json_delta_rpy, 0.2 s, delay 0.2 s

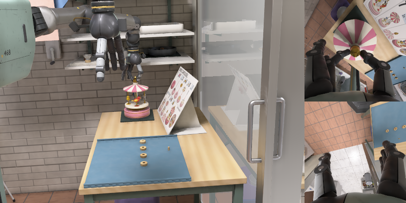R 475 -152 443, 0 0 -100, 0 100 0, 126, tips 0 -75 145, 23 74 147, 0 74 147, -23 74 147. L 370 789 224, 0 -1 -100, 81 -59 0, 23, tips 0 21 145, 23 -78 145, 0 -20 147, -23 -78 145. Base. Camera 703 -994 591, -13 95 -27, 99 12 -4

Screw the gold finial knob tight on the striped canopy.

{"left": {"position": {"x": -0.1, "y": 0.7, "z": 0.6}, "rotation": {"roll": 0.0, "pitch": 0.0, "yaw": 24.1}, "grip": 0.24, "thumb": {"thumb_x": 0.0, "thumb_y": 3.0, "thumb_z": 0.8}, "middle": {"middle_x": 0.0, "middle_y": -4.2, "middle_z": 0.5}}}
